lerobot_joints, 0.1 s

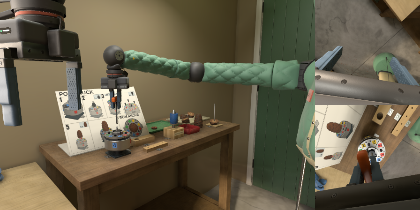R joints 92 20 -82 79 -91 98 -41, 888 18 206, 0 0 -100, -98 -18 0, 15. L joints -23 122 20 100 118 -79 20, 705 567 294, 0 0 -100, 0 -100 0, 110. Torso joints 635. Base. Camera 447 827 350, 30 -94 -16, -95 -30 -1
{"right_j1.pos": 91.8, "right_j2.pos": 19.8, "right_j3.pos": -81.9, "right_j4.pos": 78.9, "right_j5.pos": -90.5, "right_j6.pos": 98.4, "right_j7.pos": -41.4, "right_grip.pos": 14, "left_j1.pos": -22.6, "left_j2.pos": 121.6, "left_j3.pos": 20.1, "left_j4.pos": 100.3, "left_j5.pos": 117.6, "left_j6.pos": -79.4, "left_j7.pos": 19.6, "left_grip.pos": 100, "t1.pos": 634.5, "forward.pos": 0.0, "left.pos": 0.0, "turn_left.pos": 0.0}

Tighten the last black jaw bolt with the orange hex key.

{"right_j1.pos": 91.9, "right_j2.pos": 20.5, "right_j3.pos": -81.8, "right_j4.pos": 79.7, "right_j5.pos": -90.3, "right_j6.pos": 98.6, "right_j7.pos": -70.3, "right_grip.pos": 5, "left_j1.pos": -22.6, "left_j2.pos": 121.6, "left_j3.pos": 20.1, "left_j4.pos": 100.3, "left_j5.pos": 117.6, "left_j6.pos": -79.4, "left_j7.pos": 19.5, "left_grip.pos": 100, "t1.pos": 634.5, "forward.pos": 0.0, "left.pos": 0.0, "turn_left.pos": 0.0}
